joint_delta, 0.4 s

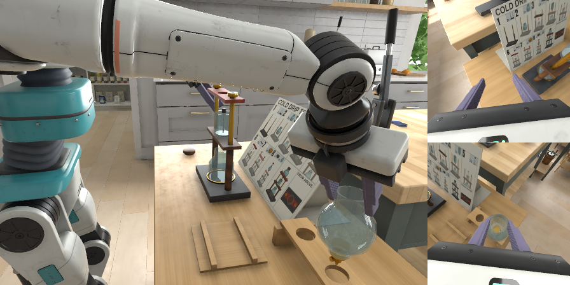R joints 90 76 -99 71 -64 51 -40, 576 -522 218, 54 25 -80, 42 -91 0, 49. L joints 74 56 -80 107 -115 54 25, 581 194 211, 54 -30 -79, -49 -87 0, 80. Torso joints 395. Base. Camera 246 -810 448, 29 89 -35, 95 -30 3

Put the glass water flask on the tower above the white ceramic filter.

R581521532649383563690494 B500500500
